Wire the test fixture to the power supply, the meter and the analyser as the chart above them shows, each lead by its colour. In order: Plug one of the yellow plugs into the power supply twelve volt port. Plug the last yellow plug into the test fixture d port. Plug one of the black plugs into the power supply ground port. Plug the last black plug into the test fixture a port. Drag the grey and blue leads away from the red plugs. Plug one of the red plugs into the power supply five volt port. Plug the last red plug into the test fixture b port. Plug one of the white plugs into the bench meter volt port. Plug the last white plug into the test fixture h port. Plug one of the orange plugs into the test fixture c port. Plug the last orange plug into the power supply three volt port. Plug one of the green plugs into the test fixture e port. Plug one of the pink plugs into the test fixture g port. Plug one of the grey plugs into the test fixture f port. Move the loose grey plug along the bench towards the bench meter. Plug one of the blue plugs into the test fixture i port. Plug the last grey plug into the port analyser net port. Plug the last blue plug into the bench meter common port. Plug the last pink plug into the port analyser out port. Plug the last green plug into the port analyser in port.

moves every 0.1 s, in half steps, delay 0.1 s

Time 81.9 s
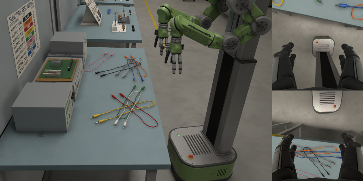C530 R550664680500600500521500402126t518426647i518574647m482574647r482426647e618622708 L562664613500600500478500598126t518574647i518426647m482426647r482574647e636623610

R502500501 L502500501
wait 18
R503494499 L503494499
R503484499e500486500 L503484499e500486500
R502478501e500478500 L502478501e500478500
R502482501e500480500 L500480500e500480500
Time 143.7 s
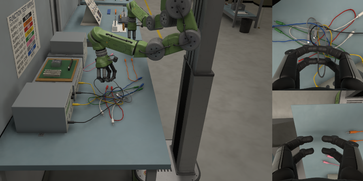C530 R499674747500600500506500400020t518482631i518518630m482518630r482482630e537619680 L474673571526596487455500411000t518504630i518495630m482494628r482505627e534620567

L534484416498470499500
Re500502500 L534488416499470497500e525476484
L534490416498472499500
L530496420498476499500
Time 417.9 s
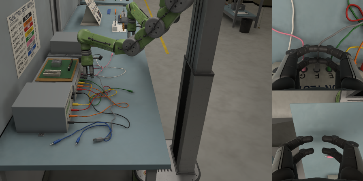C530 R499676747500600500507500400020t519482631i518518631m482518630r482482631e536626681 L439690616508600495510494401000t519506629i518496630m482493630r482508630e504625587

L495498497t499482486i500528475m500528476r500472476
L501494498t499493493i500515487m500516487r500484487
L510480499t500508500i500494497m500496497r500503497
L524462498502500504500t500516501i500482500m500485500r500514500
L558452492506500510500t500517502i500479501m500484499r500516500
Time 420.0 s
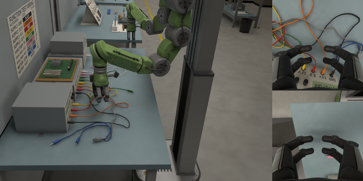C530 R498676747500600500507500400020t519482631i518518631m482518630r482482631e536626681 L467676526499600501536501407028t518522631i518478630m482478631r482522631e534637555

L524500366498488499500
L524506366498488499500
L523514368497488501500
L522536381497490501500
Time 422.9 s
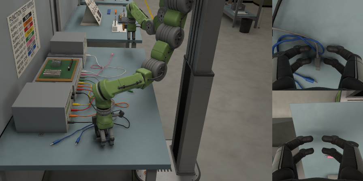C530 R499676747500600500507500400020t519482631i518518631m482518630r482482631e536626681 L475699483500600500538500408022t519523628i518485624m482485624r482515625e528636539

Lt500484493i500519492m500522489r500477489
Lt500489496i500512499m500523489r500475487
Lt500488495i500512498m500524486r500473484
Lt499486492i500514495m500527483r500471482
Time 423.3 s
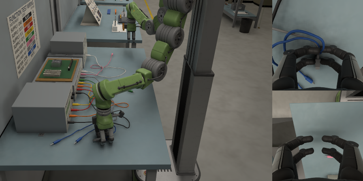C530 R499676747500600500507500400020t519482631i518518631m482518630r482482631e536626681 L475699483499600500539500408000t519512627i518498621m482488627r482514627e528636539

Lt499484490i500516492m500529481r500469480
Li500517491m500530480r500469479
Lt501484489i500517490r500468477
Li500518489m500531477
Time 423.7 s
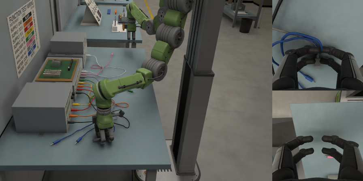C530 R499676747500600500507500400020t519482631i518518631m482518630r482482631e536626681 L475698483499600499539500408000t517510628i518499622m482488629r482513629e529636539

L504506500t501483488r500467476
Li500519487m500532476r500466475
L504506500t499483487
L504504500t499482486i500520486m500533475r500466474
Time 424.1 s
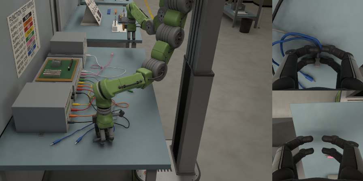C530 R499676747500600500507500400020t519482631i518518631m482518630r482482631e536626681 L475698483499600499539500408000t519509629i518499624m482488630r482513630e529636539

hold
Lm500534474r500465473
Lt500482485i500522485r500465472
Lm500534473
Li500522484
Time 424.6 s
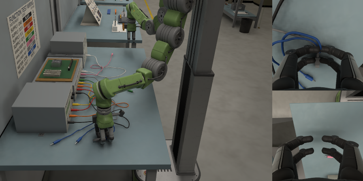C530 R499676747500600500507500400020t519482631i518518631m482518630r482482631e536626681 L475698483499600500539500408000t518509630i518499625m482488631r482513631e529636539

L504504500t500481484
L504494500
L504478500
L502458501501496498500t502481485
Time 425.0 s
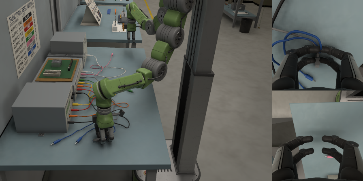C530 R498676747500600500507500400020t519482631i518518631m482518630r482482631e536626681 L475697483499600500539500408000t517509629i518499625m482488631r482512632e529636539

L500446500500494500500i500522483m500535471r500465470
L499448502500494500500i500523481
L502458501500494500500t499482485i500522482
L502474501
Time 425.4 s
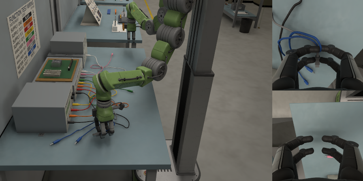C530 R499676747500600500507500400020t519482631i518518631m482518630r482482631e536626681 L475687483499600500542500409000t520508629i518499626m482488632r482512632e528635539

hold
hold
Lt500481485i500523482
hold
hold
